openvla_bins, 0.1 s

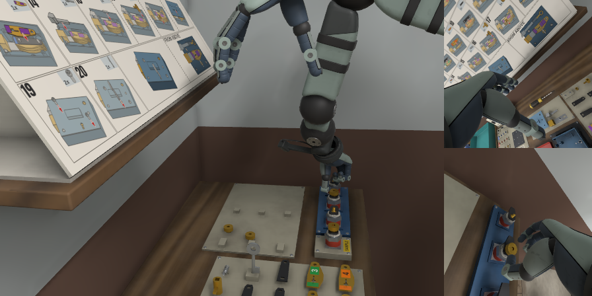R 259 95 1012, 6 94 34, 66 -29 69, 17, tips 14 19 91, 14 60 92, 6 37 61, -9 34 55. L 53 -87 478, 6 94 34, 99 -3 -10, 81, tips 13 10 103, 18 -89 104, 3 -89 105, -11 -90 102. Base. Camera 1320, -6 -94 -34

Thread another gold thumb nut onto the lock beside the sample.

113 129 121 126 98 117 56 128 128 128 128 128 128 128 128 128 128 128 128 128 128 128 128 128 128 255 128 128 128 128 128 128 128 128 128 128 128 128 128 128 128
